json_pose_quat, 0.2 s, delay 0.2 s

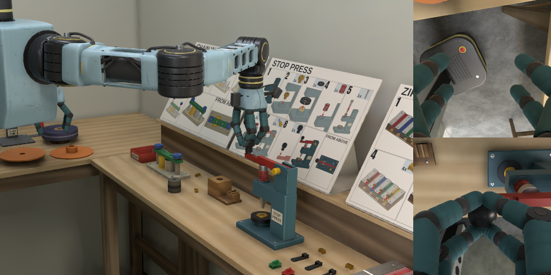R 453 -439 1019, 0 0 -100, -28 -96 0, 0, tips 19 -6 129, 19 7 129, -19 7 130, -19 -5 130. L 347 264 940, 0 0 -100, 91 -42 0, 62, tips 19 39 131, 19 -39 131, -19 -39 131, -19 40 131. Base. Camera -691 -1350 1432, 71 65 -27, 68 -73 1
{"right": {"position": [0.453, -0.439, 1.019], "rotation": [0.002, -0.990, 0.144, 0.000], "gripper": 0.000, "thumb": [0.019, -0.006, 0.129], "index": [0.019, 0.007, 0.129], "middle": [-0.019, 0.007, 0.130], "ring": [-0.019, -0.005, 0.130]}, "left": {"position": [0.347, 0.264, 0.940], "rotation": [0.000, -0.841, -0.541, -0.003], "gripper": 0.062, "thumb": [0.019, 0.039, 0.131], "index": [0.019, -0.039, 0.131], "middle": [-0.019, -0.039, 0.131], "ring": [-0.019, 0.040, 0.131]}, "base": [0.000, 0.000, 0.000]}

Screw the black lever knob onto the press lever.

{"right": {"rotation": [0.002, -0.789, 0.615, 0.000], "thumb": [0.018, 0.002, 0.126], "index": [0.019, -0.008, 0.121], "middle": [-0.019, -0.010, 0.121], "ring": [-0.019, 0.013, 0.121]}, "left": {"gripper": 0.063, "middle": [-0.019, -0.040, 0.131]}}
